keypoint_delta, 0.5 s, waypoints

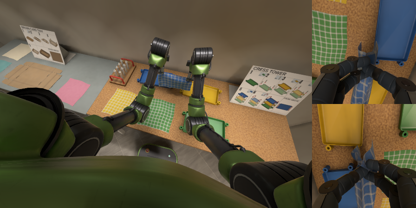R 225 547 482, 0 100 0, -22 0 -98, 0, tips 0 -2 143, 12 11 143, -12 6 146. L 37 536 525, 0 100 0, 23 0 97, 0, tips 0 6 140, 12 2 141, -12 5 144. Base. Camera 774, 0 89 46, 100 0 0

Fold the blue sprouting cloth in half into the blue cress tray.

R500500499t500527481i500487494m500474485 L500500499499499501499499501t500483490i500511493m500518488 B520596511
